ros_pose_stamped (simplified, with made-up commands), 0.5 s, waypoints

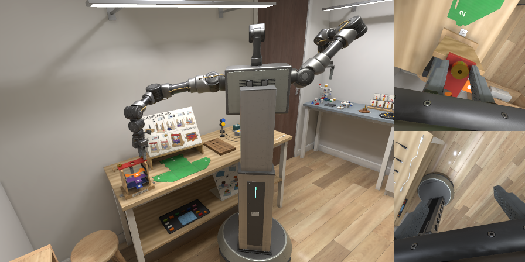R 426 -468 533, 0 0 -100, 0 -100 0, 110. L -211 682 212, 0 -1 -100, -58 -81 0, 35. Base. Camera -1318 68 840, 90 21 -37, 20 -98 -8
right_pose: {position: {x: 0.4260, y: -0.4684, z: 0.5331}, orientation: {x: -1.000, y: 0.000, z: 0.000, w: 0.001}}
right_gripper: {position: 0.1100}
left_pose: {position: {x: -0.2112, y: 0.6822, z: 0.2124}, orientation: {x: 0.952, y: -0.306, z: 0.003, w: 0.003}}
left_gripper: {position: 0.0353}
base: {forward: 0.0000, left: 0.0000, turn_left: 0.000}

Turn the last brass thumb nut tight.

right_pose: {position: {x: 0.4254, y: -0.4689, z: 0.5333}, orientation: {x: -1.000, y: 0.001, z: 0.000, w: 0.000}}
left_pose: {position: {x: -0.2120, y: 0.6825, z: 0.2129}, orientation: {x: 0.952, y: 0.307, z: 0.002, w: 0.002}}
